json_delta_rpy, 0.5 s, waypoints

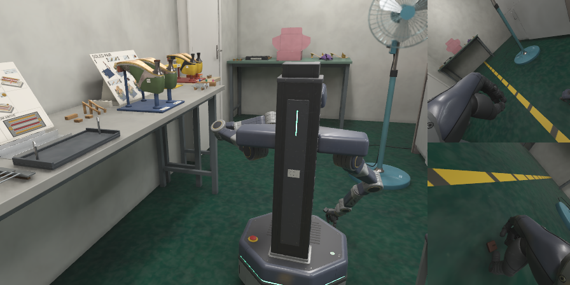R 520 -188 26, 0 0 -100, 90 43 0, 21, tips 17 22 107, 17 72 107, 6 44 74, -10 40 66, -21 39 60. L 395 96 609, 29 -10 -95, -91 27 -31, 0, tips 15 -41 123, 24 -50 125, 6 -49 125, -10 -41 60, -22 -40 55. Base. Camera -1382 -100 1203, 89 32 -32, 33 -94 -3

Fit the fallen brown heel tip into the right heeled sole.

{"right": {"position": {"x": 0.9, "y": 0.2, "z": -6.1}, "rotation": {"roll": -0.1, "pitch": 0.3, "yaw": -32.1}, "grip": 0.22, "thumb": {"thumb_x": -0.3, "thumb_y": -0.6, "thumb_z": -0.2}, "middle": {"middle_x": 0.0, "middle_y": -0.7, "middle_z": -0.5}, "ring": {"ring_x": 0.4, "ring_y": -0.1, "ring_z": -0.1}, "little": {"little_x": 0.2, "little_y": -0.5, "little_z": -0.8}}, "left": {"thumb": {"thumb_x": 0.0, "thumb_y": -2.8, "thumb_z": -0.9}, "index": {"index_x": -0.7, "index_y": 2.2, "index_z": -0.2}, "middle": {"middle_x": 0.0, "middle_y": 1.1, "middle_z": -1.1}, "ring": {"ring_x": -0.1, "ring_y": -0.3, "ring_z": -0.1}, "little": {"little_x": 0.4, "little_y": 0.0, "little_z": 0.1}}, "base": {"forward": -0.1, "left": 0.0, "turn_left": 0.0}}
